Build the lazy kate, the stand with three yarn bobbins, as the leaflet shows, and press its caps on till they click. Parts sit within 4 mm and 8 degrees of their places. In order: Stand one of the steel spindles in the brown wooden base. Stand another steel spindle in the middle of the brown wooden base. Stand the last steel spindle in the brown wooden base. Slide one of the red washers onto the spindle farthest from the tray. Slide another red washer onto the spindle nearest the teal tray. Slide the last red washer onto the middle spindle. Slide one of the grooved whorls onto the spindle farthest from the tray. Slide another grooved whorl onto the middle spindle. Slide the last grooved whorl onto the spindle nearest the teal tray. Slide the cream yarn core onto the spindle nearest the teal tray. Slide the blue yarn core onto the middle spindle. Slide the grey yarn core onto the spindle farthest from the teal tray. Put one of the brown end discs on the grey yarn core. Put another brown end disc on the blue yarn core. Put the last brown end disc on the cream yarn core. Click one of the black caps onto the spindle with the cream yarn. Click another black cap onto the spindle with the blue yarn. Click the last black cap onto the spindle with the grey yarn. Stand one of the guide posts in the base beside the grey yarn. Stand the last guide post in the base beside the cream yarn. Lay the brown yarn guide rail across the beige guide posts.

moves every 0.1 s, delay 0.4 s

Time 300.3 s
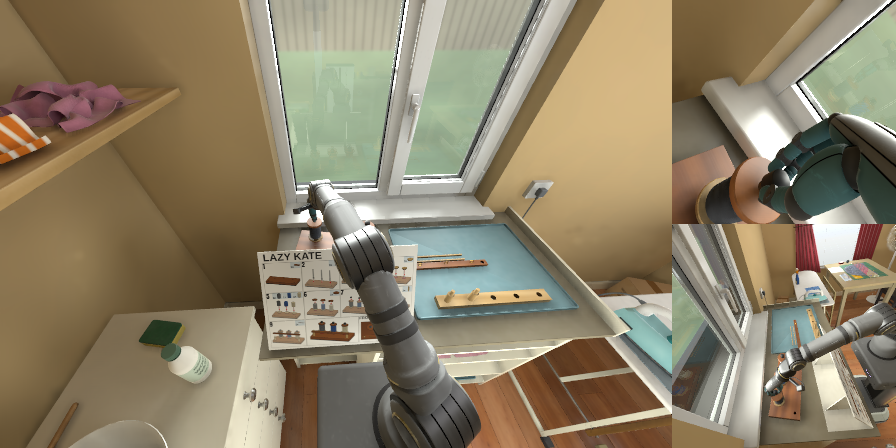C544 R478640408500600500472500596013t513527604i518551605m503553605e512574311

R501475500i499489496
R501472500
R500475500
R501480500
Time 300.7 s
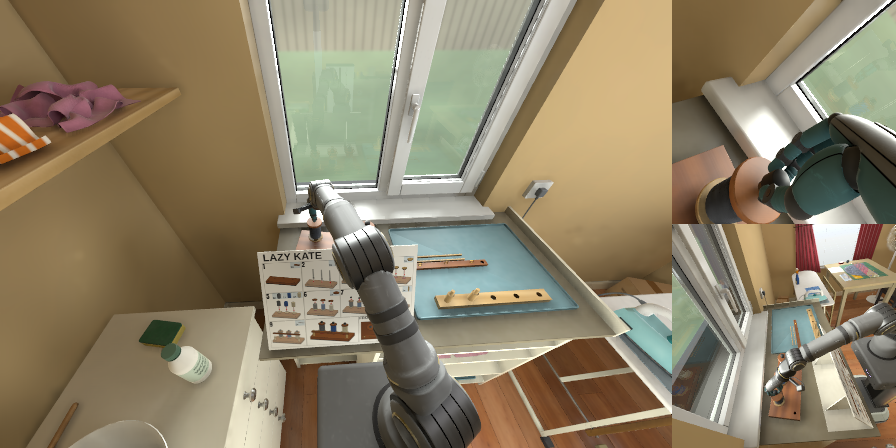C544 R478640408500600500472500596012t513527604i518551605m503553605e512574311

R501487500
R501493500
hold
hold
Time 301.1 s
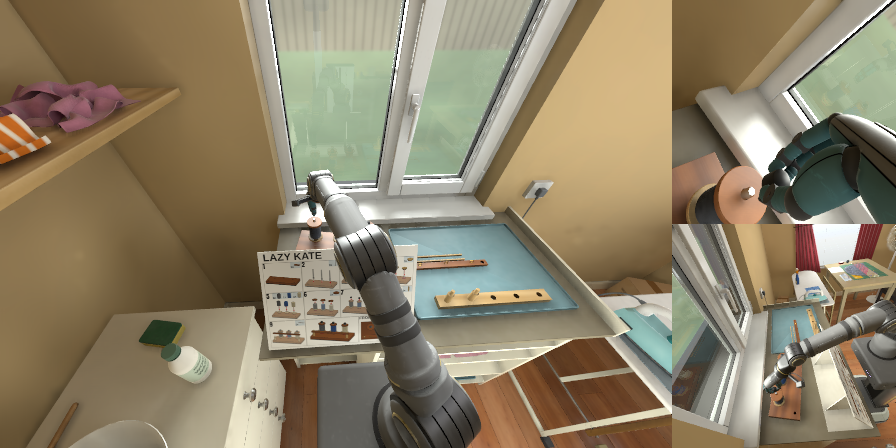C544 R478631408500600500472500596012t513528604i518551605m503553605e512572310

hold
R500509500
R500518499500500501500
R500524499
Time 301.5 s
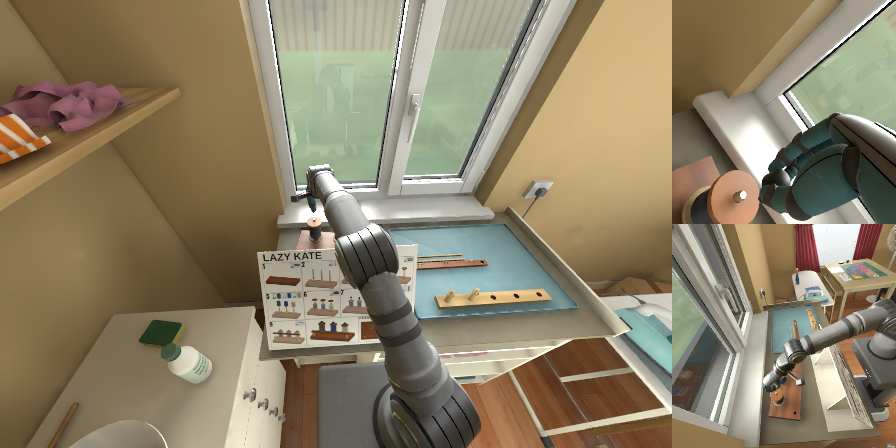C544 R478628408500600500472500596012t513528604i518551605m503553605e513571310

R500522499
R501514500
R501507500
hold
hold
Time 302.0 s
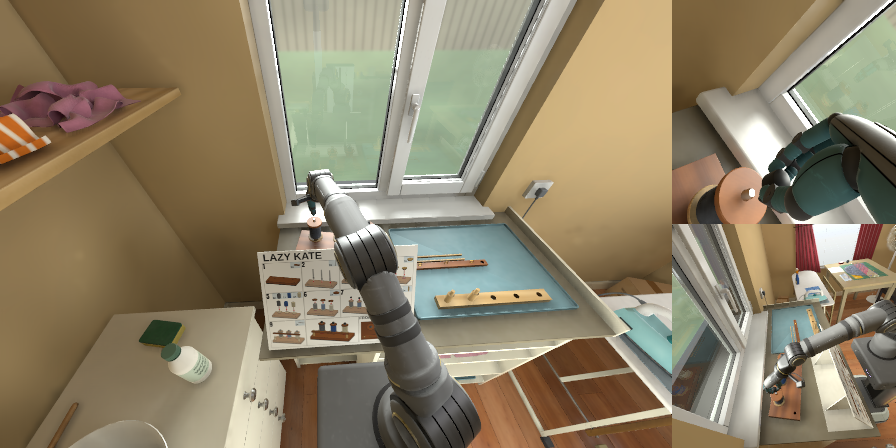C544 R478633408499600500472500596012t513528604i518551605m503553605e512572310

hold
hold
R501502500
R501504500
